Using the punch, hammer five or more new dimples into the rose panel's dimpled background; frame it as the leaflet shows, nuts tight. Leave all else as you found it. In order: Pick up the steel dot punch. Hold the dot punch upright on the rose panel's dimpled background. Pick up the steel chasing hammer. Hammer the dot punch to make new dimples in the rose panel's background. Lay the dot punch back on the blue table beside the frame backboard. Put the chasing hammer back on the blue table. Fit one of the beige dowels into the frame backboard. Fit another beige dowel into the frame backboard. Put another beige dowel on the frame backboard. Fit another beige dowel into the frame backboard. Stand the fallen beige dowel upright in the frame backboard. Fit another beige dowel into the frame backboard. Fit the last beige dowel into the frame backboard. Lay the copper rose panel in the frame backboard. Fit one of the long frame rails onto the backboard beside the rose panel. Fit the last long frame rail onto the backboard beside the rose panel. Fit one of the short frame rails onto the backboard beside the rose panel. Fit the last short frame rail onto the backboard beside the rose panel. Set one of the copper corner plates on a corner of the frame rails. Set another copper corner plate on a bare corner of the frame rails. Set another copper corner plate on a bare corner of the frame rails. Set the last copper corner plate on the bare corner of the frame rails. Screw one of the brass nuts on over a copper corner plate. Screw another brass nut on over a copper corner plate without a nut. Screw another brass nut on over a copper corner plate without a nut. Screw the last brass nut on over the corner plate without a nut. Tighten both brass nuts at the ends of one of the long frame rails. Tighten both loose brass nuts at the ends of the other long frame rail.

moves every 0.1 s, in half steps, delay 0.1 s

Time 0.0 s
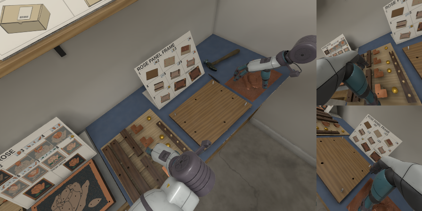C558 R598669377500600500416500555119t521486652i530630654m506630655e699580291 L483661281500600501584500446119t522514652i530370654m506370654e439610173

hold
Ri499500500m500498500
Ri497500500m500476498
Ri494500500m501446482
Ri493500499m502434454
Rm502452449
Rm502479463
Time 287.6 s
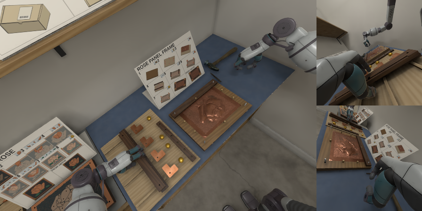C558 R602676408500600500400500503011t524536633i526581635m508554593e687650321 L441690290540586532433552446053t522477653i530404655m506404655e459613182

L492506493518500477500t500497500i500506500m500505500e527556527
L494506495518500477500t500501500i500502500m500501500e529554536
L495504496514500482500t500495499i500503499m500502499e524542532
L499506498t501488498i500507499m500504499
L500504500t501482497i500512498m500507499e508512507
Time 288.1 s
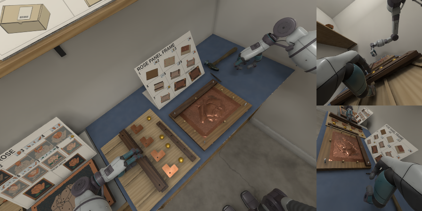C558 R602676408500600500400500503011t524536633i526581635m508554593e687650321 L440690289555571544445571455044t522474653i530409654m506408654e465624189

Lt501484497i500511498m500506499
Lt499508502i500496501m500500501
Lt499514503
hold
Lt500505500
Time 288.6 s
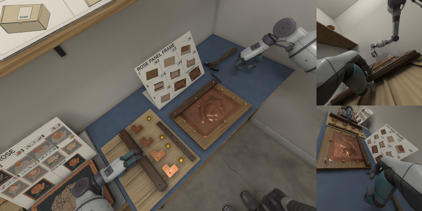C558 R602676408500600500400500503011t524536633i526581635m508554593e687650321 L440691289555571544445570455038t521471653i530412655m506412655e465625189

Lt500501500
Lt500501500
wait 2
L506500505
L513500511e508512497
L513502511e510516497
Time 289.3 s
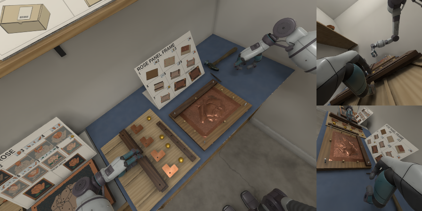C558 R602676408500600500400500503011t524536633i526581635m508554593e687650321 L441690290555571544445570455041t521473653i530411655m506412655e466626189

L511502509e509512499
L510500507
L506500505
hold
hold
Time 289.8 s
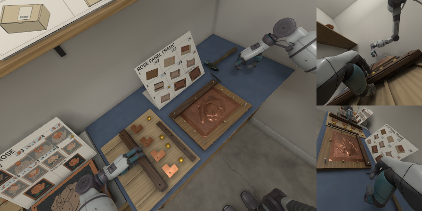C558 R602676408500600500400500503011t524536633i526581635m508554593e687650321 L443690291555571544445570455040t522472653i530411655m506412655e467627189

hold
L501500502
hold
L501496502
L501494502
L501490502
L503490500
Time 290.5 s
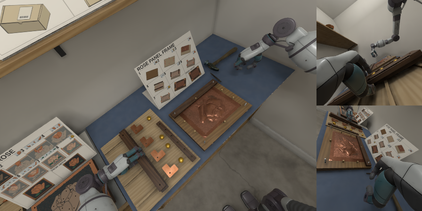C558 R602676408500600500400500503011t524536633i526581635m508554593e687650321 L443690292555571544445570455042t522474653i530411655m506412655e467627188

L503490500
L500492500e503506498
hold
L501498502t500499500
hold
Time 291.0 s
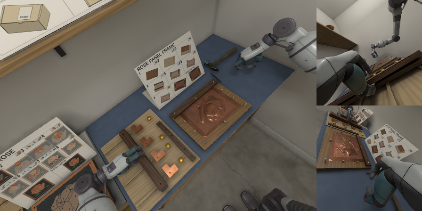C558 R602676408500600500400500503011t524536633i526581635m508554593e687650321 L443688292555571544445570455042t521474653i530411655m506412655e467628187

hold
L502498499
L500494500i500501500m500501500
L500494500t500496499i500503499m500502499
L500494500t500492499i500505499m500503499
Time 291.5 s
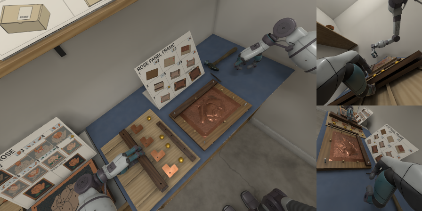C558 R602676408500600500400500503011t524536633i526581635m508554593e687650321 L443687292555571544445570455041t522473653i530412655m506412655e467627186

Lt501487498i500508499m500504499
L500496500t501488498i500507499
L503498500t501489497i500506498m500503499
L503498500t500495498i500502499
L501498502t500496499i500502500
